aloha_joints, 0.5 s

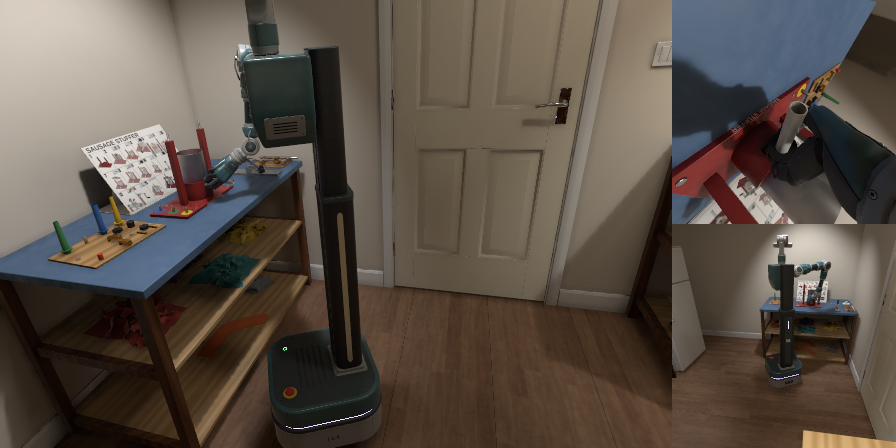R joints -24 103 -56 110 -78 -50 74, 320 -498 841, 73 -56 -39, 44 82 -37, 43, tips 12 18 124, 24 75 126, 7 77 126, -10 42 56, -22 41 51. Torso joints 738. Base. Camera 88 1136 1349, -15 -89 -43, -98 19 -7
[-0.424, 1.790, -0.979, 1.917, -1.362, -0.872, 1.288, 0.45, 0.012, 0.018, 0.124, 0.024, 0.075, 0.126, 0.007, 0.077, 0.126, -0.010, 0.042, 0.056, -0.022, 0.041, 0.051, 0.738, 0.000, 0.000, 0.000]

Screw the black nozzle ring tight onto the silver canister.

[-0.416, 1.801, -0.964, 1.956, -1.252, -0.823, 1.132, 0.29, 0.018, 0.039, 0.120, 0.023, 0.064, 0.123, 0.005, 0.064, 0.122, -0.010, 0.044, 0.055, -0.021, 0.041, 0.051, 0.738, 0.000, 0.000, 0.000]
